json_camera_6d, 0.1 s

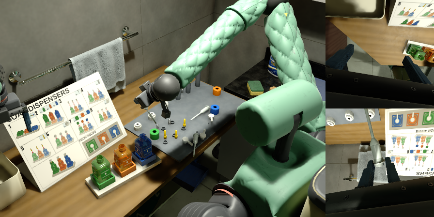R -84 -38 1253, -46 14 87, -66 60 -45, 25. L -452 79 977, 1 81 59, 80 -36 49, 110. Camera 1776, -1 -81 -59
{"right": {"position": [-0.084, -0.038, 1.253], "rotation": [0.587, 0.788, 0.185, -0.663, 0.599, -0.448], "gripper": 0.025}, "left": {"position": [-0.452, 0.079, 0.977], "rotation": [-0.606, -0.465, 0.645, 0.796, -0.363, 0.485], "gripper": 0.110}}

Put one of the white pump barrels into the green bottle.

{"right": {"position": [-0.117, -0.028, 1.199], "rotation": [0.481, 0.835, 0.266, -0.711, 0.549, -0.438], "gripper": 0.021}, "left": {"position": [-0.451, 0.079, 0.977], "rotation": [-0.606, -0.466, 0.645, 0.796, -0.362, 0.486], "gripper": 0.110}}
